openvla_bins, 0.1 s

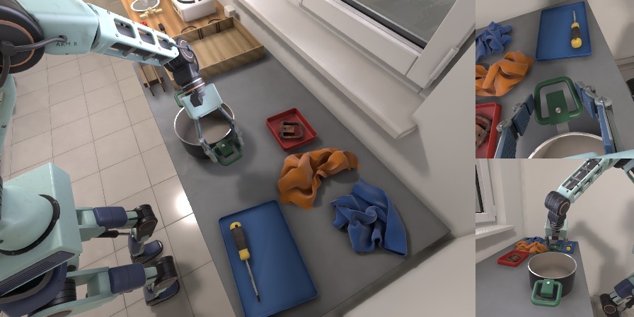R -35 -31 681, 43 83 35, -84 51 -17, 79. Base. Camera 680, -7 -52 -85

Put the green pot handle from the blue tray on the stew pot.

126 127 129 130 130 127 131 128 128 128
